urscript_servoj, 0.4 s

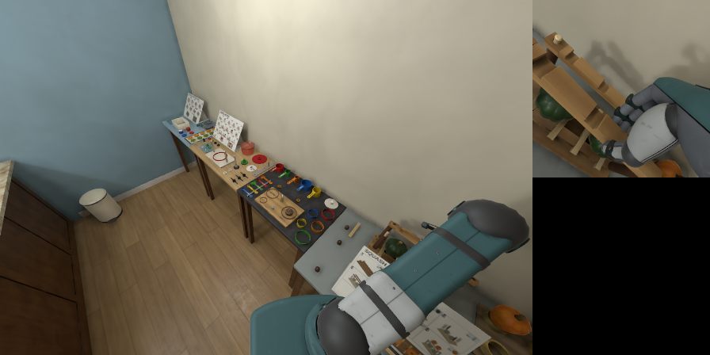R joints 66 53 82 20 -13, 323 -577 277, -21 13 -97, 55 -80 -22, 19, tips 15 28 124, 24 62 125, 7 61 126. Torso joints 936. Base. Camera 23 166 1033, 73 -6 -68, -8 -100 0
servoj([1.1537, 0.9291, 1.4341, 0.3500, -0.2298])
rq_move(205)
set_thumb([0.015, 0.028, 0.124])
set_index([0.024, 0.062, 0.125])
set_middle([0.007, 0.061, 0.126])
set_torso([0.936])
set_base([0.000, 0.000, 0.0000])

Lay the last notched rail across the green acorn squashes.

servoj([1.1464, 0.9511, 1.4345, 0.3093, -0.3190])
rq_move(245)
set_thumb([0.019, 0.053, 0.115])
set_index([0.022, 0.050, 0.121])
set_middle([0.006, 0.048, 0.120])
set_base([0.000, 0.000, -0.0002])
